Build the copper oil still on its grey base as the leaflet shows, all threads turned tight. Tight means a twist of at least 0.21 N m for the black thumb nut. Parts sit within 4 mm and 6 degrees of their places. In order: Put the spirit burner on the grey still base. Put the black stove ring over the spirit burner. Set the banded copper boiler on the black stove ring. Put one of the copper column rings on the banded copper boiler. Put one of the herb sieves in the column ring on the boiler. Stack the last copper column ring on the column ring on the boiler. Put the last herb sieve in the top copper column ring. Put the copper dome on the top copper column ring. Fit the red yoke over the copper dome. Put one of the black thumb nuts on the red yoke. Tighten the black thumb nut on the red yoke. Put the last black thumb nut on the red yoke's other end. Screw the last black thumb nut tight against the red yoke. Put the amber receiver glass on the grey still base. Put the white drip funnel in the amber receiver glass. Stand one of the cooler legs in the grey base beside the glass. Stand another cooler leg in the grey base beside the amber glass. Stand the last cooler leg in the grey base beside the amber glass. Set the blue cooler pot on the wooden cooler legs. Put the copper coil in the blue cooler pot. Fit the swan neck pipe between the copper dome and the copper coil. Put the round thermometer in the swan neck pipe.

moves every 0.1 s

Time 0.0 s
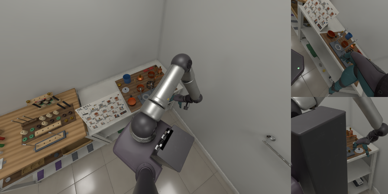C559 R569713355500600500419500559096t515488623i521606624m504606625r487607622l472604602e544589349

R499499499
B501499495
B505495484
B509490468
B514485452
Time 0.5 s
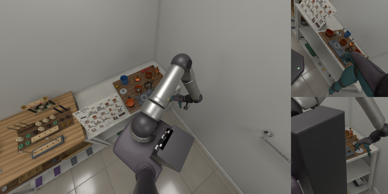C559 R569712355500600500419500559096t515488623i521606624m504606625r487607622l472604602e543589349

B517481439
B520478431
B520477427
B520477427
B519478431
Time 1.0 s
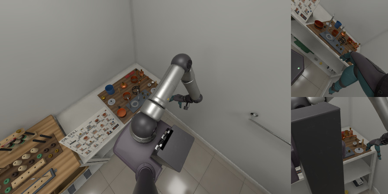C559 R569713355500600500419500559096t515488623i521606624m504606625r487607622l472604602e542589348

R500500499 B517481439
B513485451
B509490466
B505495483
hold
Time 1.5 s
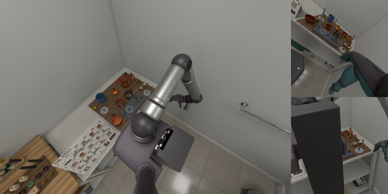C559 R568713355500600500419500559096t515488623i521606624m504606625r487607622l472604602e544589348

hold
hold
hold
hold
hold
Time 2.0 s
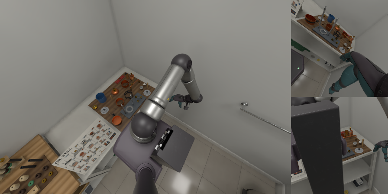C559 R569713355500600500419500559096t515488623i521606624m504606625r487607622l472604602e544589349

hold
R499500499
R499502499
R499506499e500507500
R499511500e500512500
R499516500e500518500
R499521500e500522500
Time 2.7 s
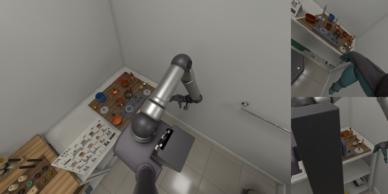C559 R569713355500600500419500559096t515488623i521606624m504606625r487607622l472604602e544589349

R499526499e500527500
R499531499e501532500
R500536499e502535500
R500535499e502535500
R500533500e501533500
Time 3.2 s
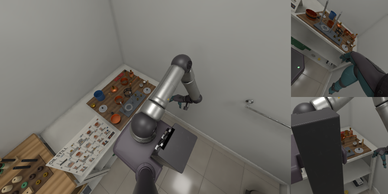C559 R569714355500600500419500559096t515488623i521606624m504606625r487607622l472604602e545591349

R499531500e500532500
R499530500e500531500
R499530499e500531500
R499530499e500531500
R499530499e500531500
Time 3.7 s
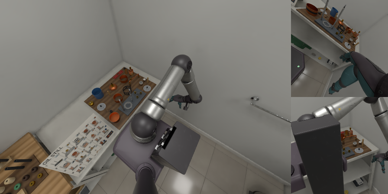C559 R569714355500600500419500558096t515488623i521606624m504606625r487607622l472604602e545591349

R499529500e499530500
R499530500e500531500
R499530500e500531500
R499530499e500531500
R500530499e500531500
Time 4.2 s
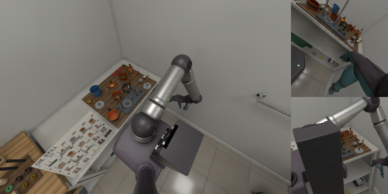C559 R569714355500600500419500559096t515488623i521606624m504606625r487607622l472604602e545591349

R500531499e500531500
R500531499e500532500
R499531500e500532500
R499531500e500532500
R499530500e500531500
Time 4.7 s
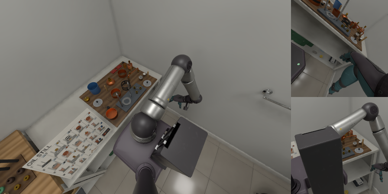C559 R569714355500600500419500559096t515488623i521606624m504606625r487607622l472604602e545591349

R499530499e500530500
R499529499e500529500
R499529499e500530500
R499529500e500530500
R500529500e500530500
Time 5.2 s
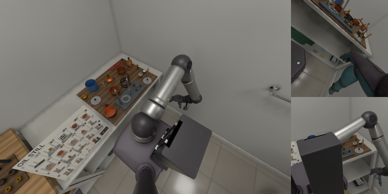C559 R569714355500600500419500559096t515488623i521606624m504606625r487607622l472604602e545591349

R500528500e500530500
R500529499e500530500
R499529499e500530500
R499527499e499528500
R499523500e498525500
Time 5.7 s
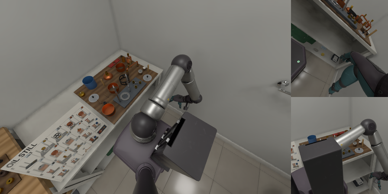C559 R569714355500600500419500559096t515488623i521606624m504606625r487607622l472604602e545590349

R499518500e498520500
R499513500e499515500
R499508499
hold
hold
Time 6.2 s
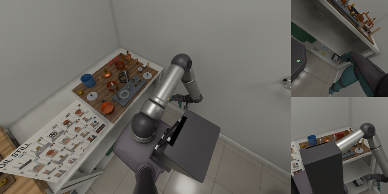C559 R569713355500600500419500559096t515488623i521606624m504606625r487607622l472604602e544589349

hold
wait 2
Rt500498499i500503498m500501499
Rt500491496i500511495m500507497r500504498l500501499
Rt500484491i500518490m500511493r500511493l499507495
Rt501481486i500522484m500518487r500515490l499511492
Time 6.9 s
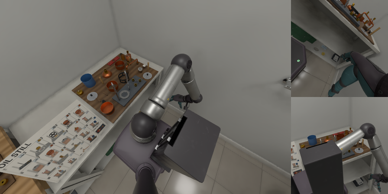C559 R569713355500600500419500559096t515479619i521614621m504613622r487611619l472605602e544589349

Rt501485487i500512489r500515489l498518484
Rt498492492i500508491m500511491
Rt499497497m500506495r500509493
Rl499504496
R500498500t501502502i500496503m500497503r500496503l500499501
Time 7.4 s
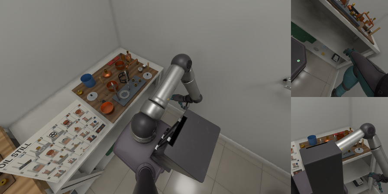C559 R569713355500600500419500559096t515464607i521630607m504630608r487630606l471621589e544589349

R500482500t500510509i500487511m500488510r500488510l501488510
R500460500t500512510i500487510r500488510l501489510
R499437499t500511508i500486510m500488509r500488508l501490508
R499422499t500507504i500485508m500488508r500486507l501489507
R499415499t500504502i500486507m500487506r500487505l500490506
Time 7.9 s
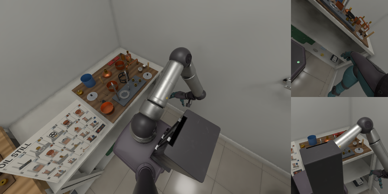C559 R569698355500600500419500558096t515478618i521611622m504613622r487612619l472606601e539578347

R499412500t500504502i500486504m500487504r500489503l500492505
R498411500t500506503i500490501m500488501r500488501e467443473
R496410500500499500500t500508504i500489500m500488500r500487500l500497502
R484414500500498500500t500511504i500497500m500490500r500495500l500497501
R471419501500497500500t500511503i500496500m500495500r500496500l500496502
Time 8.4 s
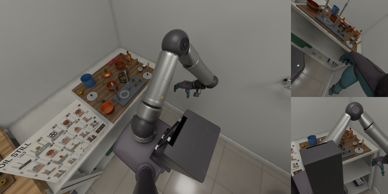C559 R568663355501600500418500558090t515488623i521593626m504593625r487593621l472597606e525555337

R451432503500497500500t500509501m500497500l500499501
R436446504500497500500t500507500l500497501
R423459505501497500500t500505500
R417468506501497500500t500506500
R414472506501497500500t500506501i500497500m500498500
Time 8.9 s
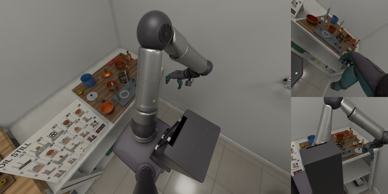C559 R544642357501600501416500555075t515501624i521590625m504590625r488591622l473589609e504538320

R414474506500497500500t500503500i501500500m500501500
R414474506500496500500i500501500m500501500
R414474506501496500500m500501500
R414475507
R413476506501497501500
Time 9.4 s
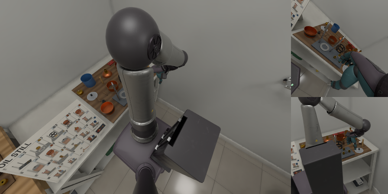C559 R511632361502600502414501551072t515504624i521590625m504591625r488591622l473589609e494528292

R413479507501497501500
R412483507501497500500
R411488507501497500500
R410493507501497500500
R410498507501496500500
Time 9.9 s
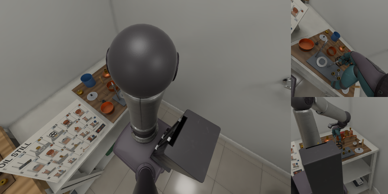C559 R477625364503600503412501547072t515504624i521590625m504591625r488591622l473589609e499527278

R411503507
R411509507501497501500
R412514507501497501500
R413521507501496501500
R414525507
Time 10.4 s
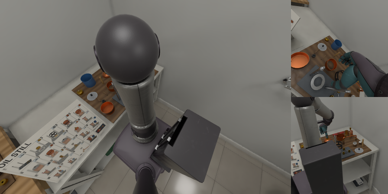C559 R443629367503600504410501543072t515504624i521590625m504591625r488591622l473589609e491528287

R416531507501497500500e456512540
R417535507501497500500
R419538507502497500500
R420541507501497501500
R421542507501497501500
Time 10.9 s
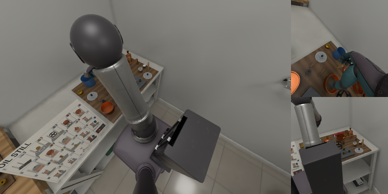C559 R410641369503600505408501539072t515504624i521590625m504591625r488591622l473589609e473534301

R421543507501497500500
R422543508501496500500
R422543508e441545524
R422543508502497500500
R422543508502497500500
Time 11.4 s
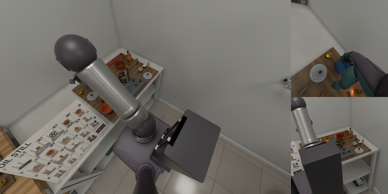C559 R380657372503600506406501535072t515504624i521590625m504591625r488591622l473589609e450549311

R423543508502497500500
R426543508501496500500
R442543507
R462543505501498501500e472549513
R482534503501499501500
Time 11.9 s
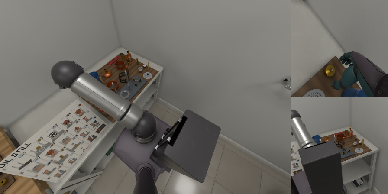C559 R353674374503600507405501531072t515504624i521590625m504591625r488591622l473589609e430571313

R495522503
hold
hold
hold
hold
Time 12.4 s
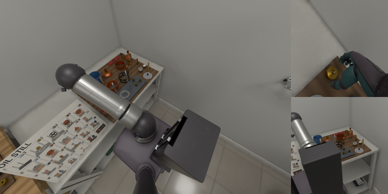C559 R351679374503600508405500530072t515504624i521590625m504591625r488591622l473589609e429576315

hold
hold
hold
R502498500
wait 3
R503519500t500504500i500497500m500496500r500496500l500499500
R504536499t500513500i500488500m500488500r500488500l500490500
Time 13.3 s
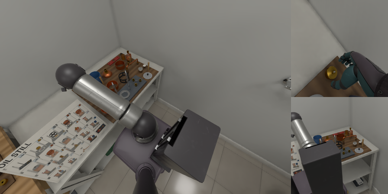C559 R352680375503600508405500530070t515504624i521590625m504590625r488590622l473588609e429576316

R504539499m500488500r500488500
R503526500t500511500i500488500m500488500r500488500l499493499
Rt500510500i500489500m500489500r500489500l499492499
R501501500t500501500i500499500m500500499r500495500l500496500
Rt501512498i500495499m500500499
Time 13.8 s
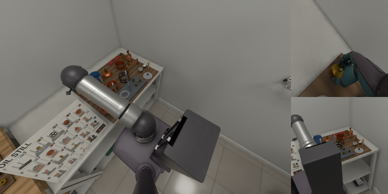C559 R352689374503600508405500530044t515516625i521576626m504575626r488572622l472574609e428581319

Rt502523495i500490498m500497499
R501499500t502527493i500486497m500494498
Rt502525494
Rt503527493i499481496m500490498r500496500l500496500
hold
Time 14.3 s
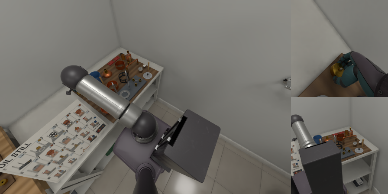C559 R352690374503600508405500530041t515520624i522577625m504575625r488572622l473574609e428581319

Rm501490498
hold
R501497499t502524494i499484497m501492498
R502489498t502519496i499486498m500494499
R503479495
R510469483499500500500e510470488
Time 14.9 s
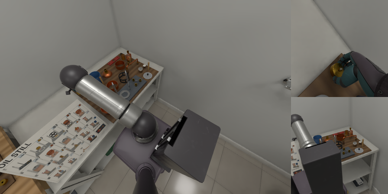C559 R353687374503600508405500530042t515519624i521577626m503575625r488569622l473571609e429579318

R517463468m501493498
R524461454t502522495i499485497
R527461446t502525494i499483497m501492498
R529461443t502528493i499482496m501491498
R530462442499500499500
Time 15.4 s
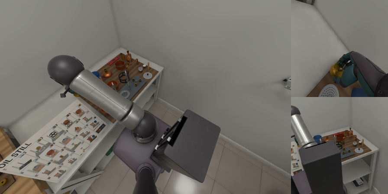C559 R360673358502600507405500530041t515520624i521577626m504575625r488569622l473571609e436561309

R530461441e528456456
R530462442e529459453
R530462443e531463451
R528465447499501499500e529469451
R521474462e522479462
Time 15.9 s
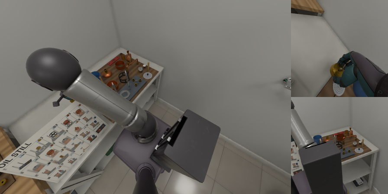C559 R371659336503600507405501531041t515520624i521577626m504575625r488569622l473571609e448544292

Re512489477
hold
R502498498
hold
hold
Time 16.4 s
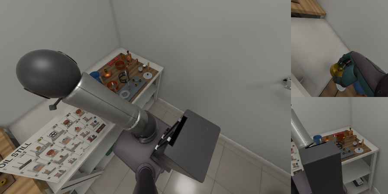C559 R374655330504600506405502531041t515520624i521577626m504575625r488569622l473571609e451541286

hold
B500495500
B500486500
B500475501
B499465501
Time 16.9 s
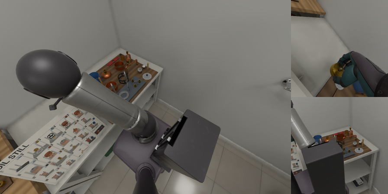C559 R374655331504600506405502531041t515520624i521577626m504575625r488569622l473571609e452541287

B499456501
B499448500
B500441501
B500435501
B500431501
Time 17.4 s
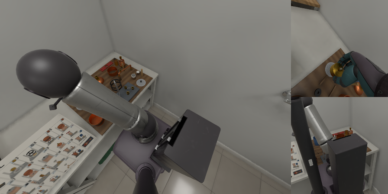C559 R374655330504600506405502531041t515520624i521577626m504575625r488569622l473571609e451541286

B500429501
B499428501
B499428501
B499430501
B500434501
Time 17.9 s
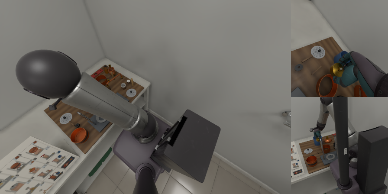C559 R374655330504600506405502531041t515520624i521577626m504575625r488569622l473571609e451541286

B500439501
B500445501
B500453501
B500462501
B499471500
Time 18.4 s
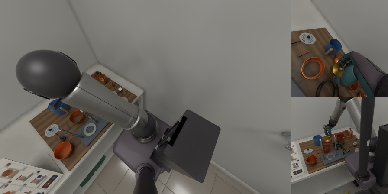C559 R373655330504600506405502531041t515520624i521577626m504575625r488569622l473571609e451541285

B499481500
hold
hold
hold
R495502481 B500499500
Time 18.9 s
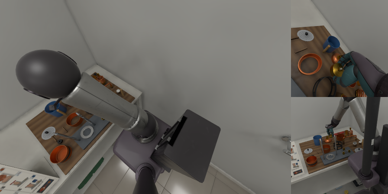C559 R374655330504600506405502531041t515520624i521577626m504575625r488569622l473571609e451541286

R491504464t501527493m500490497
R486507445
R486508436
R493510432500500500500
R505510432
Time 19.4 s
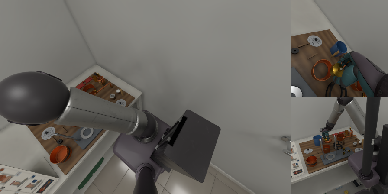C559 R369658311504600506405502531041t515520624i521577626m503575625r488569622l473571609e448544271

R524511439
R541511448499501500500
R555513460
R561517469499501499500
R555527477e510488532
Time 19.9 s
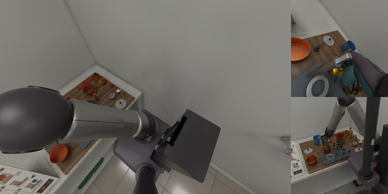C559 R383663291504600505405502532041t515520624i521577626m503575625r488569622l473571609e456540263

R546536483
R531543488e473511544
R518543493e464519545
R508534496e468519536
hold
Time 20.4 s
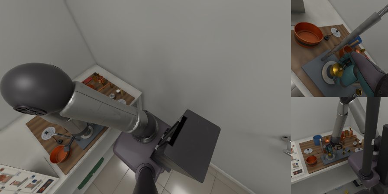C559 R395679287505600505405503532041t515520624i521577626m503575625r488569622l473571609e449543279

hold
hold
hold
hold
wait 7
R501500500500500501500
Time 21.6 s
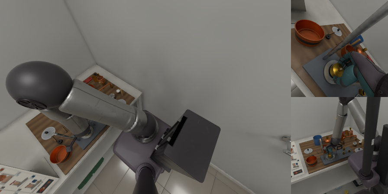C559 R395681286505600505405503532041t515520624i521577626m503575625r488569622l473571609e446544281

R501501500502500502500
R502502501503500502500e495504504
R502502501504500503500e494504505
R502503501503500502500
R501504500
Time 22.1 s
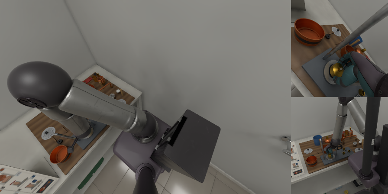C559 R395682287502600508405500532041t515520624i521577626m503575625r488569622l473571609e445546283

R501505500
R501506500
R501507500
R501507500e492508508
R501507500e492508509
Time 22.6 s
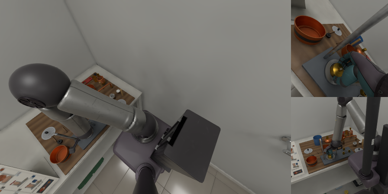C559 R395685287502600509405499532041t515520624i521577626m503575625r488569622l473571609e442548284

R501506500e494507509
R501499500e500500499
hold
R502499500
hold
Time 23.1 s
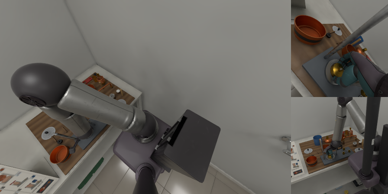C559 R395685287502600509405499532041t514519624i520576626m503575625r488569622l473571609e441548285

hold
hold
Rt502523494i500484497m501491497
Rt501510498i500493499m501496499
Rt500499500i500501500m500501500r500501500l500501500
Rt500498500i499503500m500503500r500503500l500503500
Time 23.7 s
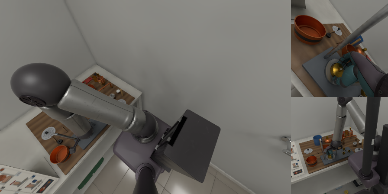C559 R395685287502600509405499532043t514518624i521577626m504575625r488569622l473571609e441548285

Rt500496500i499505500m500505500r500505500l500505500
Rt500488500i500512500m500512500r500513500l500514500
Rt500490500i500509500m500508500r500513500
Rt501494500i501503500r500511500
Rt501499500i500498500l500503500
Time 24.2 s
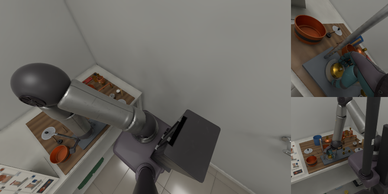C559 R395685287502600509405499532065t515507624i521588626m503586625r487584622l473585609e441548285

Ri500498500l500503500
R501497501t500501500
R501481501
R501462500
R501459499
